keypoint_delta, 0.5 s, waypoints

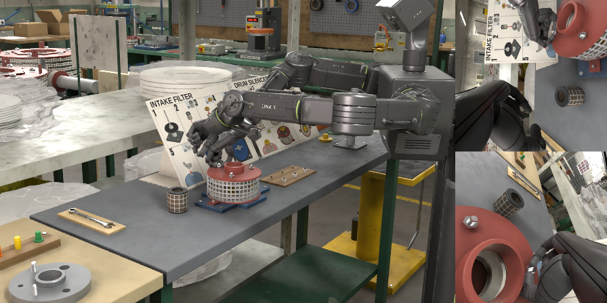R -23 531 1652, -5 98 18, -97 0 -23, 2, tips 14 29 90, 15 50 91, 6 36 54, -8 34 49, -18 33 44. L -83 432 1451, -55 82 -18, 32 0 -95, 11, tips 15 -23 90, 15 -56 92, 6 -37 62, -8 -34 56, -18 -33 50. Base. Camera 614, 0 28 96, 100 -1 0

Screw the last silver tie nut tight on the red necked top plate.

R500500499505501502494501500t500496500i500503500m500500499r500501500l500501500 L500500500502500496499500504t500500500i499499500m500500500r500500499l500500500 B500500500
